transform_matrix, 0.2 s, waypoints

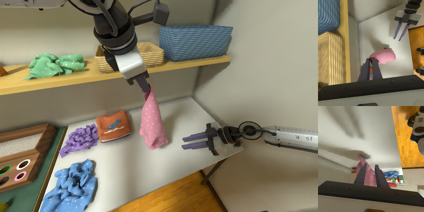R 399 -201 904, 34 68 -65, -89 45 0, 30. L 478 -37 1194, 45 -25 -86, -89 -20 -41, 10. Base. Head -12 40. Camera 153 -18 1377, 75 -16 -64, -21 -98 0
right matrix: -0.291 -0.894 0.340 0.399 -0.578 0.448 0.683 -0.201 -0.763 0.002 -0.647 0.904; gripper: 0.030
left matrix: 0.071 -0.891 0.449 0.478 -0.948 -0.200 -0.247 -0.037 0.310 -0.408 -0.859 1.194; gripper: 0.010
base: 0.000 0.000 0.000
head: -0.208 0.700

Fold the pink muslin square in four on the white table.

right matrix: -0.291 -0.894 0.340 0.399 -0.578 0.448 0.682 -0.201 -0.763 0.002 -0.647 0.904
left matrix: -0.066 -0.894 0.444 0.477 -0.968 -0.051 -0.246 -0.037 0.242 -0.446 -0.862 1.198; gripper: 0.005
